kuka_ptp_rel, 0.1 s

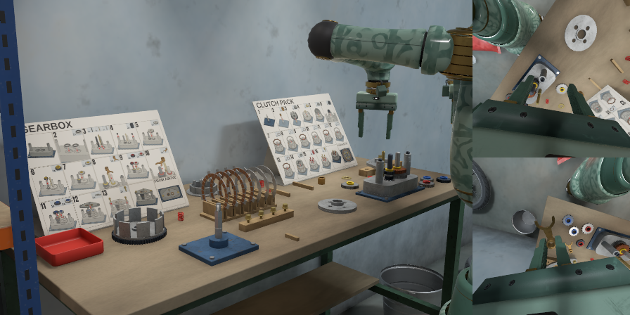R joints 96 82 -96 128 120 -104 50, 348 -361 204, -1 0 -100, -47 88 1, 17. L joints 103 24 -103 115 119 -94 55, 385 62 199, 1 1 -100, 89 45 1, 67. Torso joints 357. Base. Camera -457 1378 466, 72 -66 -22, -67 -74 0

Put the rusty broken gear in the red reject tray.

R: GRIP(0.3)
L: PTP_REL {A1 -1.34, A2 -4.36, A3 1.02, A4 -3.66, A5 0.04, A6 -1.02, A7 -5.68}
